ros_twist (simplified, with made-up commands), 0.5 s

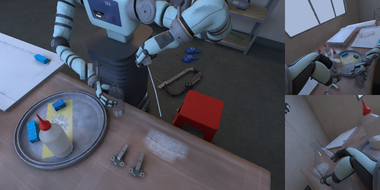R 425 271 119, -30 93 -22, 95 30 0, 54, tips 12 5 105, 18 71 105, 3 73 105. L 435 399 378, -16 -36 -92, -88 47 -3, 21, tips 14 -22 104, 18 -55 105, 3 -57 105. Camera 791 564 679, -59 -27 -76, -47 88 5

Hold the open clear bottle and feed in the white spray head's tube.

right_twist: {linear: {x: 0.000, y: 0.000, z: 0.000}, angular: {x: 0.00, y: 0.00, z: 0.00}}
right_gripper: {position: 0.039}
right_thumb: {thumb_x: 0.000, thumb_y: 0.000, thumb_z: 0.000}
right_index: {index_x: 0.000, index_y: 0.000, index_z: 0.000}
right_middle: {middle_x: 0.000, middle_y: 0.000, middle_z: 0.000}
left_twist: {linear: {x: -0.023, y: -0.208, z: 0.063}, angular: {x: -0.77, y: 0.37, z: 0.33}}
left_gripper: {position: 0.006}
left_thumb: {thumb_x: 0.000, thumb_y: 0.000, thumb_z: 0.000}
left_index: {index_x: 0.000, index_y: 0.000, index_z: 0.000}
left_middle: {middle_x: 0.000, middle_y: 0.000, middle_z: 0.000}
